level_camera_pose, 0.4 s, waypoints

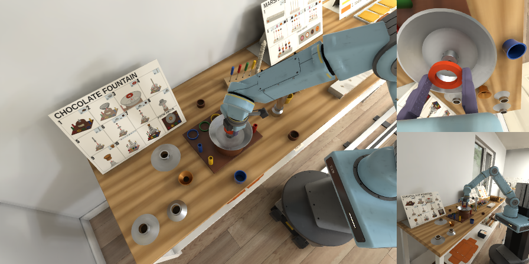R 90 634 360, 0 100 0, 43 0 -90, 51. Camera 1555, -6 87 50, 100 7 0
R522659340500600500543500410051

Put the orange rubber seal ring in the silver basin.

R523662340500600500542500409041
